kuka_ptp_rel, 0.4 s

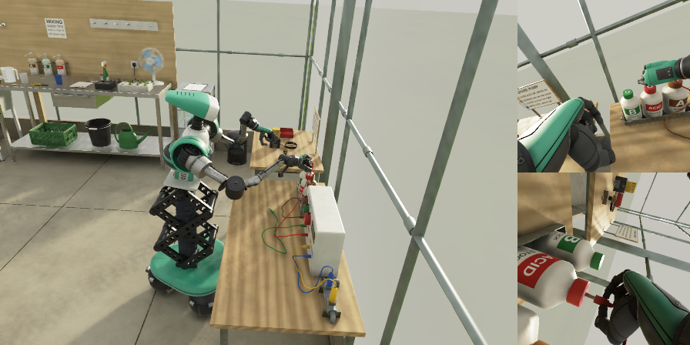R joints 74 29 -57 82 59 -35 -68, 722 -34 214, 90 1 -43, 0 100 1, 1, tips 18 35 105, 19 58 107, 6 46 62, -10 44 55, -22 42 50. L joints 53 29 -22 137 27 -115 64, 469 133 273, 27 -25 -93, -93 -30 -19, 14, tips 18 -26 106, 17 -67 108, 7 -43 74, -10 -40 66, -22 -39 59. Torso joints 219. Base. Camera 430 -1877 1111, -1 89 -45, 100 3 5

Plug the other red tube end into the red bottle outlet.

R: PTP_REL {A1 4.45, A2 -4.40, A3 0.44, A4 -9.53, A5 10.47, A6 -10.26, A7 -2.62}
R: GRIP(0.0)
R: SET_thumb({thumb_x -1.3, thumb_y -1.4, thumb_z 2.0})
R: SET_index({index_x -1.2, index_y 2.2, index_z 2.1})
R: SET_middle({middle_x 0.0, middle_y -1.2, middle_z 1.3})
R: SET_ring({ring_x 0.5, ring_y -0.7, ring_z 1.8})
R: SET_little({little_x 0.5, little_y -1.0, little_z 1.0})
L: PTP_REL {A1 0.03, A2 -0.02, A3 -0.06, A4 -0.27, A5 -0.02, A6 0.17, A7 -0.08}
